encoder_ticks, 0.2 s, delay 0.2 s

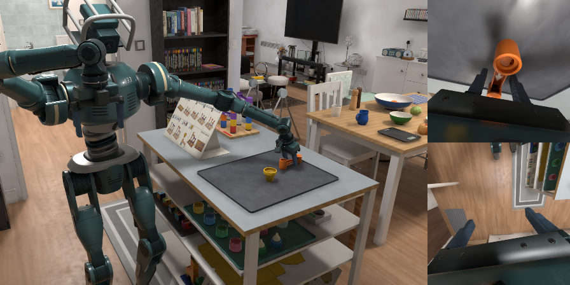R joints 130 39 -106 93 -59 98 -128, 443 -187 431, 0 0 -100, 0 100 0, 110. L joints 47 65 -62 31 73 -58 59, 370 764 31, 0 35 -94, -100 2 1, 48. Torso joints 473. Base. Camera 1387 -547 779, -72 58 -38, 63 78 1
3524,2494,841,3111,1373,3167,594,110,2580,2785,1337,2399,2881,1393,2716,48,473,0,0,2048

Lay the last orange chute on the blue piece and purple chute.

3524,2494,841,3111,1373,3167,594,110,2579,2775,1339,2382,2882,1400,2708,48,473,0,0,2048
